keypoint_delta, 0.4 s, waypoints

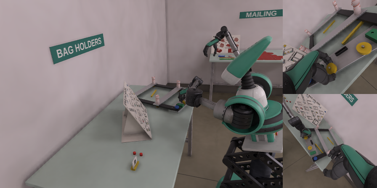R 556 398 1685, -1 100 0, -100 -1 1, 45, tips 15 17 124, 21 76 125, 4 76 125, -13 77 122, -28 79 109. L 302 713 1475, 0 100 0, 82 0 -57, 34, tips 15 -22 124, 24 -71 126, 7 -71 125, -10 -43 56, -22 -42 51. Base. Camera 753, -3 39 92, 100 8 0

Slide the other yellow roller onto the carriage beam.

R500500500 L500478501511499491488499507t500509500i500491500m500491500r500502503l500501503 B500500500
